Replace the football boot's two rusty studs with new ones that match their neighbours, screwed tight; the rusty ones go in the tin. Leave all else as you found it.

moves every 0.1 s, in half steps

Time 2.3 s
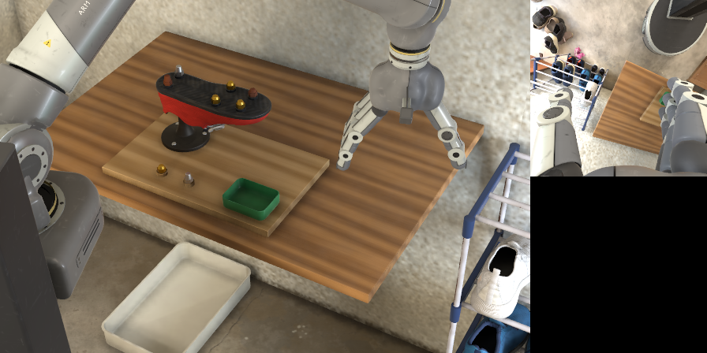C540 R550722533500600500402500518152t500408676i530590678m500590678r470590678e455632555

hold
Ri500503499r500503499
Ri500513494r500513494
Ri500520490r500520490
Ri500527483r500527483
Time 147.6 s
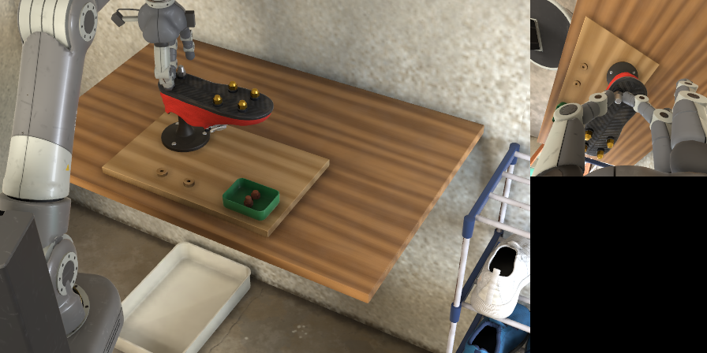C540 R443754644500600500507500600010t500481675i530603673m500515677r470595676e417667551

R501498502500440500500t500498500i500499501m500502500r500501500
R500500500500416500500t500497500m500503500
R500500500500404500500t500498499
R500500500500400500500t500498499i500503498m500503500r500505497
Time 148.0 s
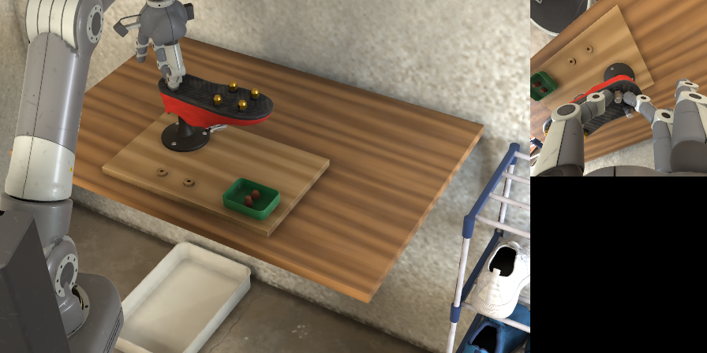C540 R443754644500600500450500586018t500477675i530602674m500518677r470596676e420667550

R499500498500396500500i500504498
R499500498500396500500i500507496m500502500r500508496
R497500499500398500500t500499501i500517487m500501501r500526483
R500500500500400500500t500502501i500518486m500497501
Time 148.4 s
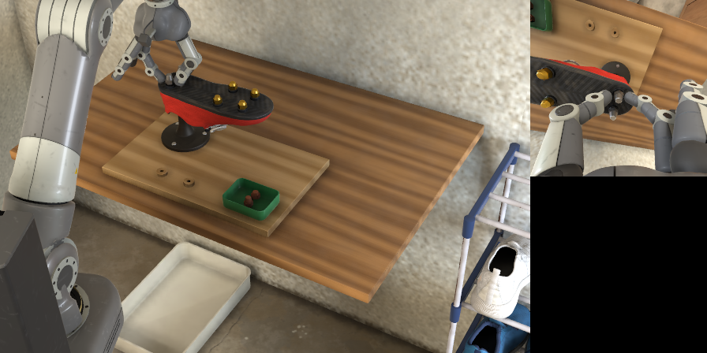C540 R443754644500600500403500524021t500476675i530611668m500521677r470609669e424667549

R499500498500400500500m500497501
R499500498500408500500t500504500m500496500
R502500499500422500500t500504500m500497500
R500500500500462500500t500499500m500499499
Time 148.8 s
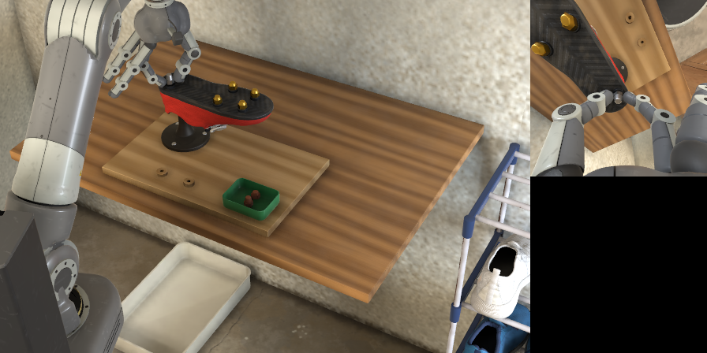C540 R443754644500600500410500456016t500479675i530624658m500518678r470625657e428667548

R500500500500520500500t500507497i500499501m500486494r500498501
R500500500500566500500t500515494i500495504m500474488r500494505
R501500502500588500500t500519492i500491508m500471486r500493506
R501498502500598500500r500492506
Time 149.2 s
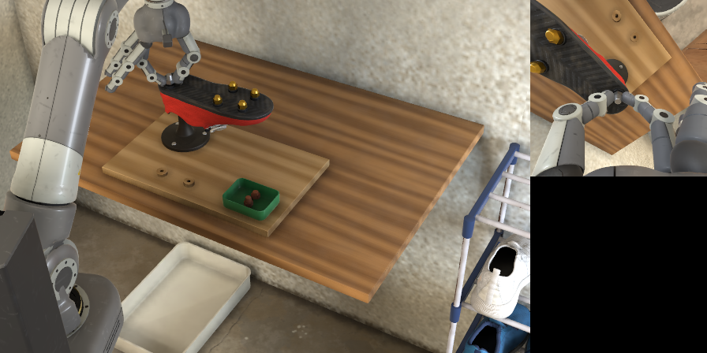C540 R442755644500600500400500493011t500481675i530619662m500515677r470620661e426667549

R501498502500602500500t500517493i500492506m500474487r500492506
R501498502500602500500t500515494i500492506m500475489r500492506
R503498501500602500500i500492505m500476489r500492505
R503498501499602498500i500494504r500492505
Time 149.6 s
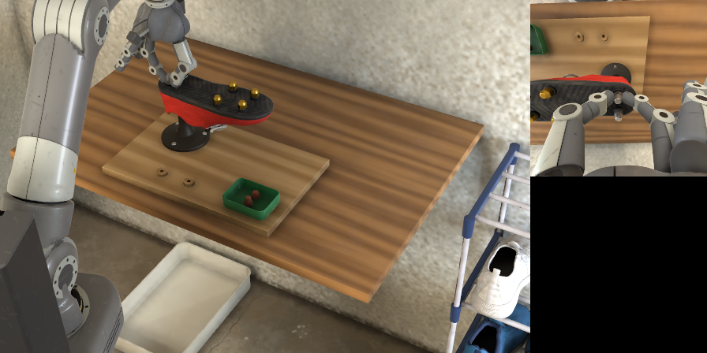C540 R443755644499600500425500566011t500481675i530610669m500515677r470610668e422667550

R503498501499602498500t500514494m500477489r500492505
R503498501502600499500t500510496i500497502m500483493r500495503
R503498501502588499500t500504499i500499500m500494498r500501499
R503498501500566500500t500499500i500502499m500501500r500505497
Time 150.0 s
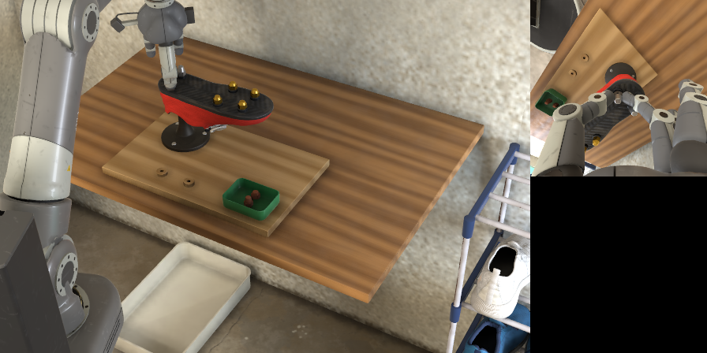C540 R443754644500600500489500599012t500480675i530605672m500515677r470603672e418667551

R503500501500510500500t500498500m500502500r500505497
R500500500500454500500t500498500m500503500
R499500498500420500500t500498500m500503500
R499500498500402500500
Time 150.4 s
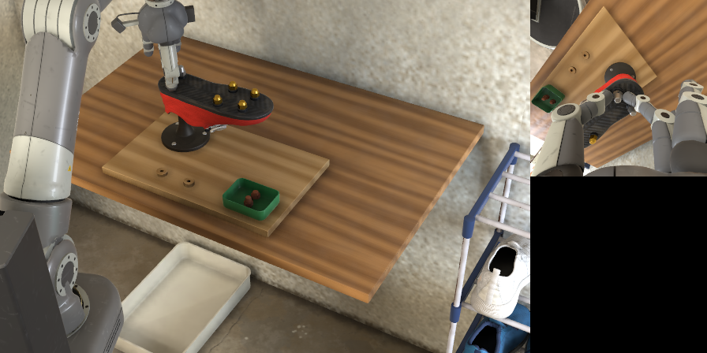C540 R443754644500600500468500595018t500477676i530609670m500518677r470608670e419667550

R499500498500398500500i500501499
R500500500500398500500i500505496m500503500r500507495
R498500501500396500500i500506495
R499500498500396500500t500501500i500515488m500500501r500515488
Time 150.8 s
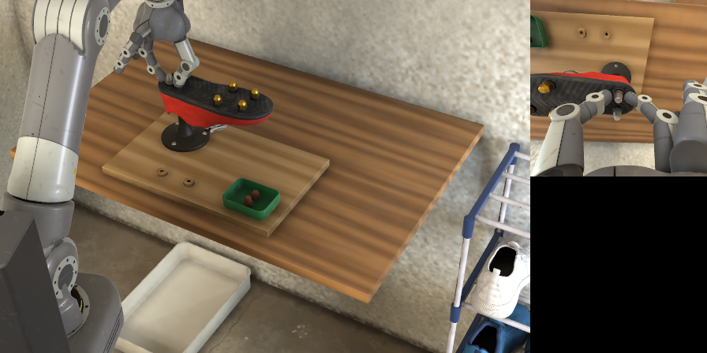C540 R443754644500600500410500543021t500476676i530612667m500521677r470613666e423667549

R501500497500400500500t500504500m500496500
R500500500500402500500m500496500
R500500500500408500500t500504500m500496500
R499500498500422500500t500503499m500494498r500501500
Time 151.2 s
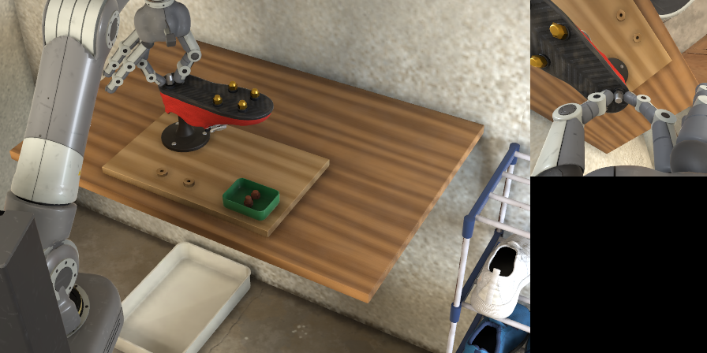C540 R443754644500600500405500469016t500479676i530624658m500519678r470624657e427667548

Rt500511496i500495504m500481492r500498502
R500500500500520500500t500518491i500493506m500471485r500493506
R501500502500564500500t500517492i500492506m500474487r500493506
R501498502500588500500t500516493i500492506m500475488r500492506
